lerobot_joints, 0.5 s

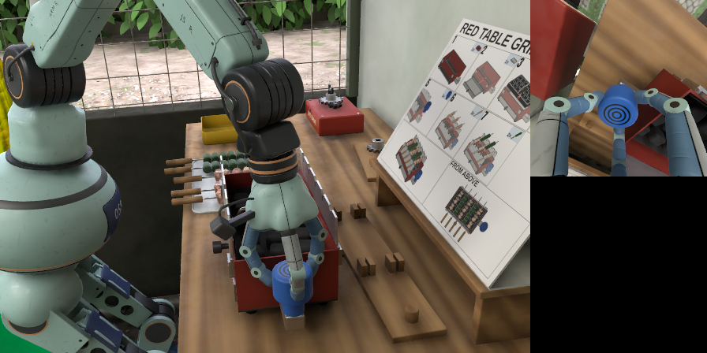R joints 51 40 83 11 45 -150, 366 -477 98, 10 -9 -99, -3 99 -10, 46, tips 0 -31 145, 26 16 145, -26 16 145. Torso joints 252. Base. Camera 279 -1024 507, 10 90 -42, 99 -13 -5
{"j1.pos": 51.5, "j2.pos": 39.6, "j3.pos": 83.0, "j4.pos": 11.3, "j5.pos": 44.6, "j6.pos": -150.4, "grip.pos": 32, "thumb_x.pos": 0.0, "thumb_y.pos": -30.7, "thumb_z.pos": 144.7, "index_x.pos": 26.4, "index_y.pos": 16.2, "index_z.pos": 144.9, "middle_x.pos": -26.1, "middle_y.pos": 16.2, "middle_z.pos": 145.2, "t1.pos": 251.6, "forward.pos": 0.0, "left.pos": 0.0, "turn_left.pos": 0.0}

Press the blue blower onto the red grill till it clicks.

{"j1.pos": 51.5, "j2.pos": 39.6, "j3.pos": 82.6, "j4.pos": 11.3, "j5.pos": 45.1, "j6.pos": -150.4, "grip.pos": 42, "thumb_x.pos": 0.0, "thumb_y.pos": -38.7, "thumb_z.pos": 145.4, "index_x.pos": 33.1, "index_y.pos": 19.4, "index_z.pos": 145.7, "middle_x.pos": -33.2, "middle_y.pos": 20.2, "middle_z.pos": 145.9, "t1.pos": 251.6, "forward.pos": 0.0, "left.pos": 0.0, "turn_left.pos": 0.0}
